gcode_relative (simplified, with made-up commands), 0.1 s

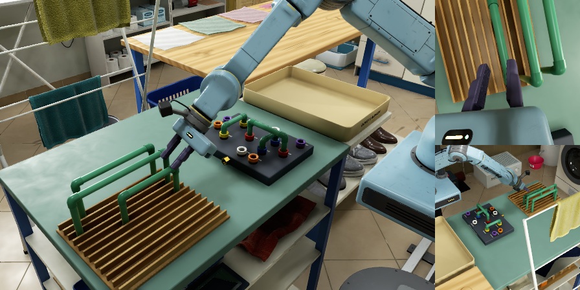R 492 540 136, 21 69 -69, 97 -3 25, 26. Camera -71 953 612, 59 -60 -54, -71 -70 0

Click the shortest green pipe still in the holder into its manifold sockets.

G91 G1 X2.3 Y12.2 Z-2.8 A0.0 B0.3 C0.6 S26.2
